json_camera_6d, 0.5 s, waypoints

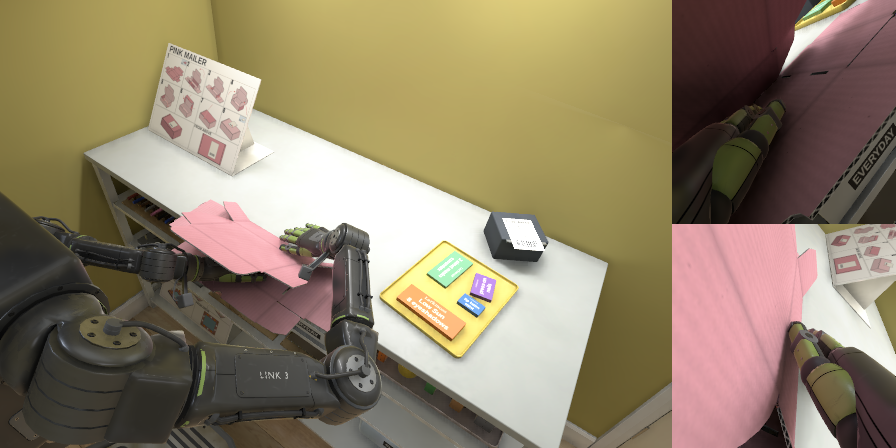R -61 100 991, -3 60 80, -68 -60 42, 27, tips 53 107 71, 27 144 97, 5 154 102, -17 142 101, -40 123 85. L -226 156 989, 25 60 76, -84 52 -14, 30, tips 55 -104 75, 27 -143 97, 4 -154 101, -18 -145 97, -40 -122 87. Base. Camera 1565, 7 -74 -67
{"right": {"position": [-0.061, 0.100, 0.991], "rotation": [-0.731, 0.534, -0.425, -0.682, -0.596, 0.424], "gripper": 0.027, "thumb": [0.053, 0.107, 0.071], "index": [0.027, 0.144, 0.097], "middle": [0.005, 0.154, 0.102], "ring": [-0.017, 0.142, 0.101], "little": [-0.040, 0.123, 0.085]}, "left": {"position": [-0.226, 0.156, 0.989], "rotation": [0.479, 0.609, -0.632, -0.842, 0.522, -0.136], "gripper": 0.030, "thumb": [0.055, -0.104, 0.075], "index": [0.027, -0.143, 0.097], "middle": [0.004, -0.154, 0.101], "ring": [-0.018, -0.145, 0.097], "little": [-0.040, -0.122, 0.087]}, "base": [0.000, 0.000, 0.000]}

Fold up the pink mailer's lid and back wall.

{"right": {"position": [-0.062, 0.111, 0.999], "rotation": [-0.723, 0.559, -0.406, -0.690, -0.560, 0.458], "gripper": 0.039, "thumb": [0.064, 0.095, 0.083], "index": [0.027, 0.144, 0.096], "middle": [0.005, 0.153, 0.102], "ring": [-0.017, 0.145, 0.097], "little": [-0.040, 0.124, 0.084]}, "left": {"position": [-0.232, 0.168, 0.995], "rotation": [0.480, 0.604, -0.636, -0.855, 0.484, -0.186], "gripper": 0.015, "thumb": [0.056, -0.104, 0.075], "index": [0.028, -0.139, 0.102], "middle": [0.006, -0.141, 0.114], "ring": [-0.017, -0.136, 0.106], "little": [-0.040, -0.123, 0.083]}, "base": [0.000, 0.000, 0.000]}
